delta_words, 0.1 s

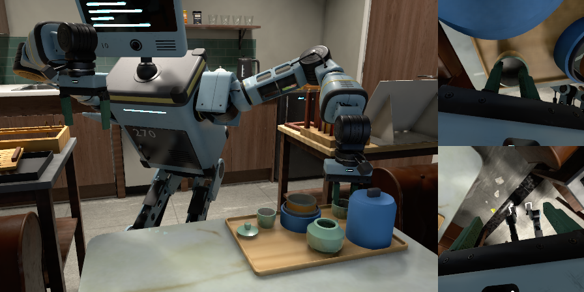R -341 176 840, 0 100 0, -93 0 36, 110. L 332 393 806, 0 100 -1, -99 0 14, 30. Base. Camera 429, 0 27 96, 100 0 0

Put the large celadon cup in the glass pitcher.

L left 1 up 7 tipaway 0 open 2 B500500500
